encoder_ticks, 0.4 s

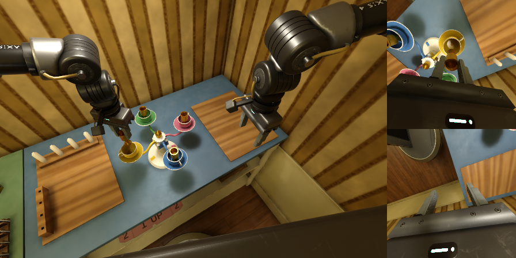R joints 113 35 -114 132 -70 6 -100, 410 -234 1080, 0 0 -100, 97 24 0, 70. L joints 100 23 -111 103 -71 5 145, 513 172 1023, 0 -1 -100, 41 91 0, 30. Torso joints 843. Base. Camera 123 -11 1530, 59 -10 -80, -16 -99 0
3330,2449,746,3548,1254,2121,913,70,3184,2309,788,3218,1238,2105,3695,30,843,0,0,2048

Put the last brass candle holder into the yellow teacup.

3330,2450,746,3548,1254,2122,912,70,3136,2319,797,3226,1236,2056,3919,0,842,0,0,2048
